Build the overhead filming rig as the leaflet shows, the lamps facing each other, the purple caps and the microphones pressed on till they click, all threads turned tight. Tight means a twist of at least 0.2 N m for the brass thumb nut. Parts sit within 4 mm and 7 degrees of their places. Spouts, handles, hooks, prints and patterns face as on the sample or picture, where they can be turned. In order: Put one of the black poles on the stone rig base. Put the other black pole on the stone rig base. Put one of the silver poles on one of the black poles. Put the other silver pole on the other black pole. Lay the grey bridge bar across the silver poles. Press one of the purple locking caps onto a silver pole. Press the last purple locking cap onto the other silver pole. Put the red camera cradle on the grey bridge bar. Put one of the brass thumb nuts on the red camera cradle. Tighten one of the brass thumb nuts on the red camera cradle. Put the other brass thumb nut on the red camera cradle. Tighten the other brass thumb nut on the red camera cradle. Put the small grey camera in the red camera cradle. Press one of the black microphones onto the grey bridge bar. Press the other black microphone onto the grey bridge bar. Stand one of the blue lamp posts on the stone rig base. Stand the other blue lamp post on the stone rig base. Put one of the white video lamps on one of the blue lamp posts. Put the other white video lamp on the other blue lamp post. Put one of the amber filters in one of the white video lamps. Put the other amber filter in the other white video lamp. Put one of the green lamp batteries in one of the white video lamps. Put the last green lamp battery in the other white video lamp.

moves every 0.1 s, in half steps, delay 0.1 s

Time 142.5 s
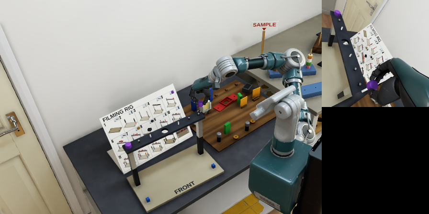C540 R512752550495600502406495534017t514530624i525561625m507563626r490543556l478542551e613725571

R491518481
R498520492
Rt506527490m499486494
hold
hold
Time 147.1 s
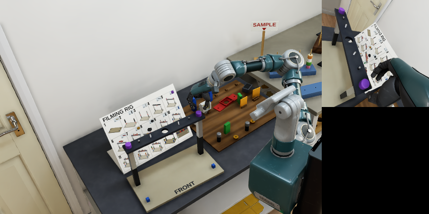C540 R511758552496600499406496533035t515522624i524572625m506572625r490541561l479540556e612727572

R533522597502512500500t500487500i500513500m500513500r500499503l500500502e548534505
R535532596502512500500m500508500r500500502e548534503
R536542592500514500500e546538501
R536548590500516500500r500501501e544542502
R537554588502516500500r500501501e539536499
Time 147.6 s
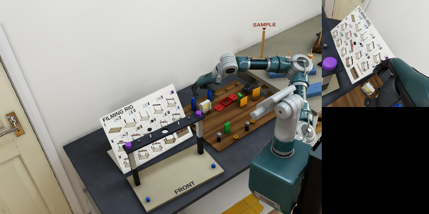C540 R520766577496600500410496543063t515508624i524586625m506586625r490539565l478539559e623736573

R537554588502516500500e535538500
R539558585502516500500e533536498
R538558583500516500500e528532497
R538560581502516500500
R538560581502516500500
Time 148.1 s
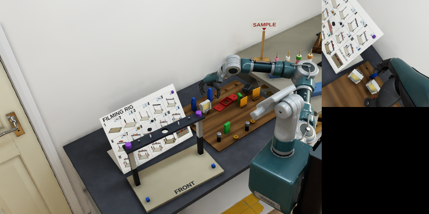C540 R529780600496600501417497555064t515507624i524586625m506586625r490540566l478540559e632744573

R542562581502516500500
R544562580500516500500
R543564576500514500500
R544566574502514500500
R548568571502512500500e510516498
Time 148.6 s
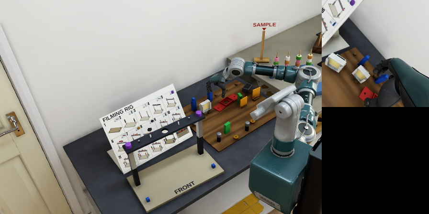C540 R540796621497600501425497566064t515507624i524586625m506586625r490540566l478540559e636751573

R551570566502510500500
R552570562502510500500
R551572558502510500500
R542562546500510500500
R530550532500510500500
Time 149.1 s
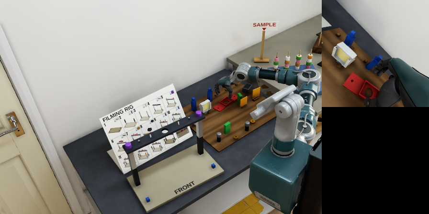C540 R552814637498600502431497572064t515507624i524586625m506586625r490540566l478540559e638756572

R516534515502508500500
R507524504502506500500
R500512498
hold
hold
